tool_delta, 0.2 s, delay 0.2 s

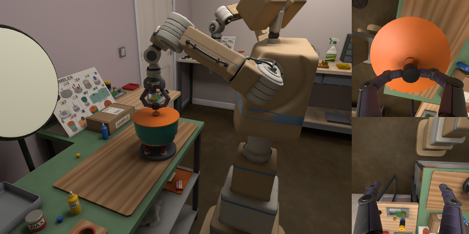R 222 339 1307, 0 100 0, -40 0 -92, 126, tips 0 -74 146, 0 74 147. L -94 405 904, 0 100 0, -100 0 10, 28, tips 0 23 129, 0 -21 130. Base. Camera 1495, -1 45 90, 100 1 0

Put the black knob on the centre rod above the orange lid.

R500499500 L501500501500500500485t500493497i500511496 B500500500
